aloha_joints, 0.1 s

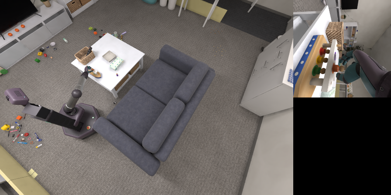R joints 54 41 64 102 20 -11 -111, 688 -21 590, 73 -32 -60, 54 81 22, 35, tips 15 22 125, 23 72 125, 6 73 125, -10 41 62, -21 39 57. Torso joints 174. Base. Camera -170 -1025 2080, 39 7 -92, 25 -97 3
[0.938, 0.710, 1.122, 1.787, 0.341, -0.197, -1.940, 0.37, 0.015, 0.022, 0.125, 0.023, 0.072, 0.125, 0.006, 0.073, 0.125, -0.010, 0.041, 0.062, -0.021, 0.039, 0.057, 0.174, 0.000, 0.000, 0.000]

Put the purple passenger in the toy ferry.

[0.968, 0.634, 1.144, 1.810, 0.373, -0.168, -1.911, 0.43, 0.015, 0.018, 0.124, 0.023, 0.075, 0.125, 0.006, 0.075, 0.125, -0.010, 0.041, 0.064, -0.021, 0.039, 0.059, 0.174, 0.000, 0.000, 0.000]
